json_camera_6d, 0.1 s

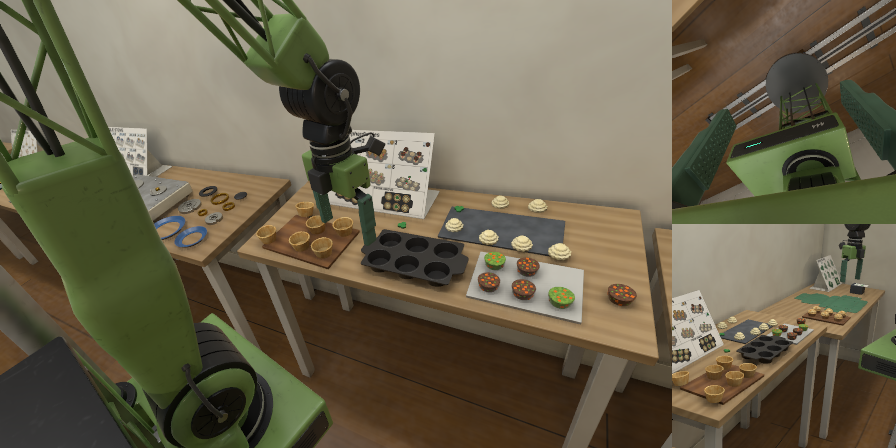R 19 2 673, 18 80 58, 66 34 -67, 104. Base. Camera 822, -18 -79 -58
{"arm": {"position": [0.019, 0.002, 0.673], "rotation": [0.731, -0.500, 0.464, 0.658, 0.339, -0.672], "gripper": 0.104}, "base": [0.000, 0.000, 0.000]}

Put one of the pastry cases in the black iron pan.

{"arm": {"position": [0.020, 0.002, 0.673], "rotation": [0.731, -0.500, 0.465, 0.659, 0.338, -0.672], "gripper": 0.104}, "base": [-0.015, 0.063, -0.033]}
